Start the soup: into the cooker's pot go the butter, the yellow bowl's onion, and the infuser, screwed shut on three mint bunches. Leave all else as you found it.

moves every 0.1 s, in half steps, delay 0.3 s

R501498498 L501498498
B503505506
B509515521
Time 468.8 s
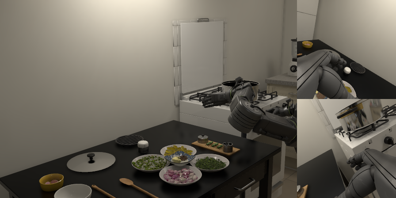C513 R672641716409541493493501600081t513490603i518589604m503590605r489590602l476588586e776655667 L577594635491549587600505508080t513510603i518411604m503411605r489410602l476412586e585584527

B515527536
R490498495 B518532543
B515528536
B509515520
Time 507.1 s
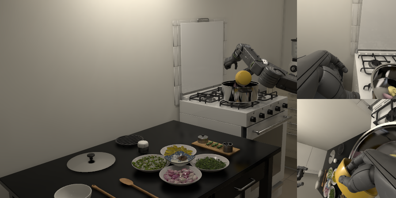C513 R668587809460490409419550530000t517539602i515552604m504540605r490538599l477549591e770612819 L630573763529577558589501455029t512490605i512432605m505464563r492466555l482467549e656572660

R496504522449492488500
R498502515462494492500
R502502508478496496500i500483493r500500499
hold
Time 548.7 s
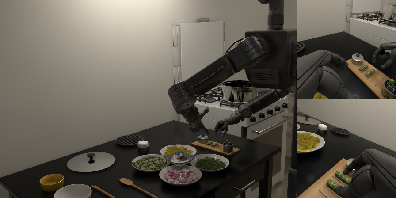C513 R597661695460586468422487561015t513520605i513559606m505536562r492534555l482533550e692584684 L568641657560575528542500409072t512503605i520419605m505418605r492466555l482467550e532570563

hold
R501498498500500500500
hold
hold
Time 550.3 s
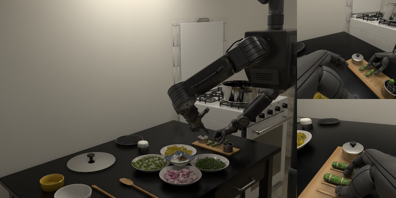C513 R595674697453577458433500575015t513520605i513559606m505536562r492534555l482533550e679586687 L568641657560575528542500409072t512503605i520419605m505418605r492466555l482467550e532570563

Rt500505500i500493500
hold
Rt499505500i500493500
Rt500505500i500497499
Rt500505500
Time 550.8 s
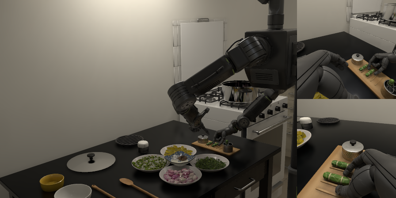C513 R595675697453577458433500575012t513522605i513556606m505536562r492534555l482533550e679586687 L568641657560575528542500409072t512503605i520419605m505418605r492466555l482467550e532570563

Rt500505500
Rt499503499i500496499
Rt499506498i501491498m500500498r500500498l500501499
R499488498i501490497m500500497l501500498
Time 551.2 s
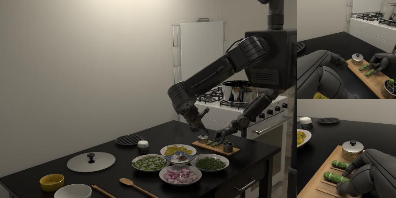C513 R595675697453577458433500575005t513527605i513552605m505536562r492534555l482533550e679586687 L568641657560575528542500409072t512503605i520419605m505418605r492466555l482467550e532570563

R501466496502498499500t499505498i501493498r500500497
R502444485515490500500t500504499m500500497l501500498
R508430471535476498500i501496499r500500498l500500498
R512426457555462496500t501505499
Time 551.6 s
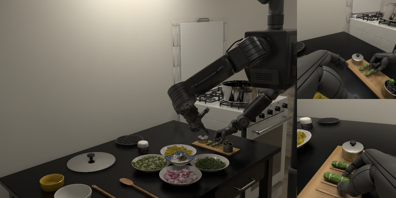C513 R594674697453577458433500575004t512527605i513551605m505536560r492534554l482533549e679586687 L568641657560575528542500409072t512503605i520419605m505418605r492466555l482467550e532570563

R516426449571452494500r499501499l500501499e572508441
R517432445579446493500t501506498i500495499r499501499e562502448
R517436443582444495500t501507498i500494498m500500499l500501499
R517444443582442495500i501493498m500501498r500501498
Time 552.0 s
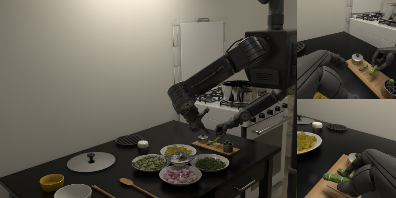C513 R596664693460586468423487563004t512527605i514550605m505536558r492534552l482533547e690587681 L568641657560575528542500409072t512503605i520419605m505418605r492466555l482467550e532570563

R517450443582442495500t501507498i501492498l500500499
R517462443584442494500m500501498l500500499
R515472445582442495500r500501499l500500499
R514486448582442495500
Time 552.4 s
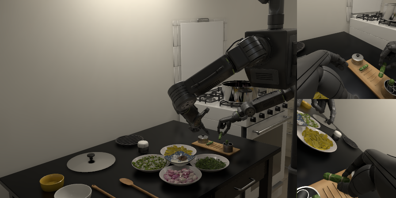C513 R599654685469595499408470525004t513527604i513550605m506537556r491535550l482534546e700587673 L568641657560575528542500409072t512503605i520419605m505418605r492466555l482467550e532570563

R515496452582442495500i501493498r500500499
R516506456580444495500
R517510458577446494500i501492497
R515512464567452495500t501505499i501495498
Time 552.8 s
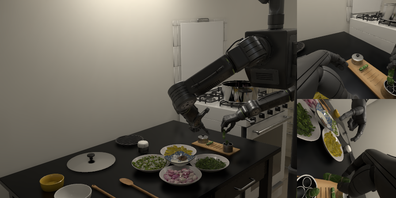C513 R601649677466588533406472479004t513527604i513550606m506538555r492536549l482534545e705586669 L568641657560575528542500409072t512503605i520419605m505418605r492466555l482467550e532570563

R511510472555462494500t501504499m500499501r500500501
R507508481536474496500l501500501
Rm500499502r500499502
Ri500496499
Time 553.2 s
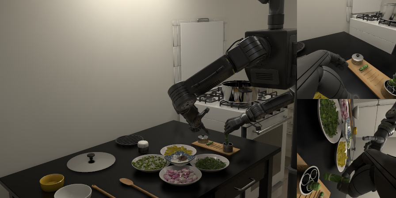C513 R603650672455570556418492444005t513527604i513550605m506538555r492535549l482534544e707586665 L568641657560575528542500409072t512503605i520419605m505418605r492466555l482467550e532570563

hold
hold
R502514499
R500528500
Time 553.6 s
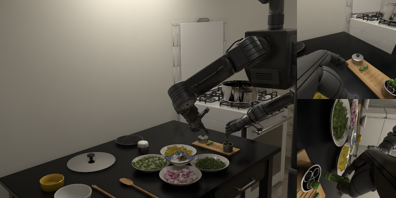C513 R604651670451563560423500436004t513527604i513550605m506537557r492535550l482534545e708586664 L568641657560575528542500409072t512503605i520419605m505418605r492466555l482467550e532570563

R500538500
R502538499
R502538499
R501534498
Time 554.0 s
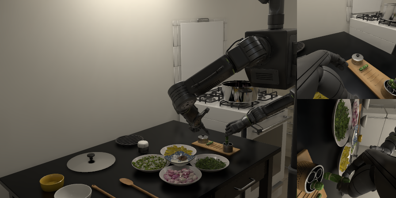C513 R604654670451564560423500436004t513527604i513551605m506537557r492534551l482534545e707587663 L568641657560575528542500409072t512503605i520419605m505418605r492466555l482467550e532570563

R501524498
hold
hold
hold
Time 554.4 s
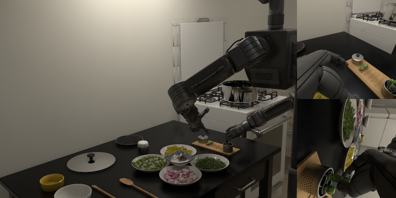C513 R604660670451563560423500436004t513527604i513551605m506537557r492534551l482534545e705590659 L568641657560575528542500409072t512503605i520419605m505418605r492466555l482467550e532570563

hold
Rt500502499i500497499
Rt500499500i500499500
Ri500501500
Rt500499500i500502500
Rt500498500i500503500
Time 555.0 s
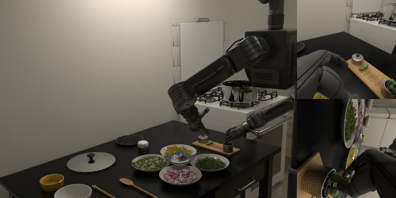C513 R604661670451564560423500436005t513526604i513551605m506537557r492534551l482534545e705591658 L568641657560575528542500409072t512503605i520419605m505418605r492466555l482467550e532570563

Rt500497500i499503500
Rt500495500i500506500m500500502r500500502l500500501
Ri500505500l500499503
Rl500499503
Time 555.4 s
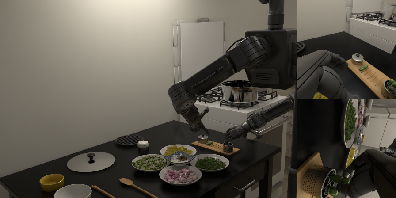C513 R604661670451564560423500436008t513524604i513553605m506537557r492534551l482534545e705591658 L568641657560575528542500409072t512503605i520419605m505418605r492466555l482467550e532570563

Rm500500502r500500502l500499503
R505488494
R509466489496504501500m500500502r500500502
R509454495485514505500m500500502l500500501
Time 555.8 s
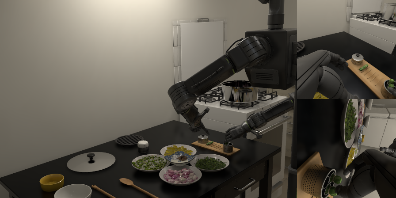C513 R604661670451564560423500436015t513520604i513558606m506537559r492534553l482533548e705591658 L568641657560575528542500409072t512503605i520419605m505418605r492466555l482467550e532570563

R500456513465528508500
R489468534445544512500r500499501
R479480550431554514500
R474488560423560514500
